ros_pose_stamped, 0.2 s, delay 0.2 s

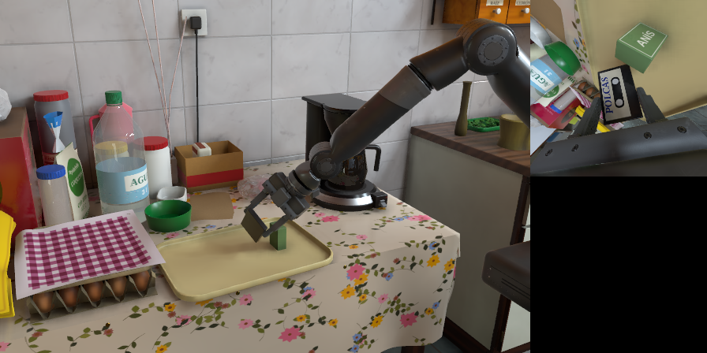R 391 692 95, 35 61 -72, -67 -38 -64, 63. Camera -602 1100 605, 86 -37 -34, -40 -92 0
pose: {position: {x: 0.3911, y: 0.6921, z: 0.0953}, orientation: {x: -0.830, y: 0.411, z: -0.022, w: 0.376}}
gripper: {position: 0.0631}

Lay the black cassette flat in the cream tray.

pose: {position: {x: 0.3851, y: 0.7066, z: 0.0901}, orientation: {x: -0.886, y: 0.267, z: -0.205, w: 0.319}}
gripper: {position: 0.0600}
